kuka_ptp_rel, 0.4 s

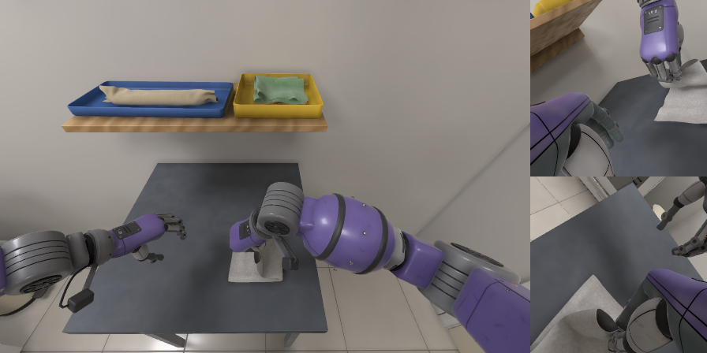R joints 69 24 -68 113 44 -79 -22, 406 21 71, 26 -26 -93, 0 96 -27, 0, tips 13 40 125, 17 52 126, 3 51 126, -12 47 122. L joints 54 85 -66 126 40 -13 26, 399 229 97, 20 -16 -97, -74 62 -25, 50, tips 15 -14 124, 21 -79 125, 4 -80 125, -13 -80 121. Torso joints 436. Base. Head 0 45. Camera 166 0 561, 71 0 -70, 0 -100 0

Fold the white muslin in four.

R: PTP_REL {A1 1.73, A2 -6.94, A3 -4.28, A4 -6.77, A5 -3.52, A6 -5.07, A7 1.45}
R: GRIP(0.6)
L: PTP_REL {A1 0.01, A2 0.00, A3 -0.01, A4 -0.02, A5 0.05, A6 0.02, A7 -0.05}
L: GRIP(50.3)
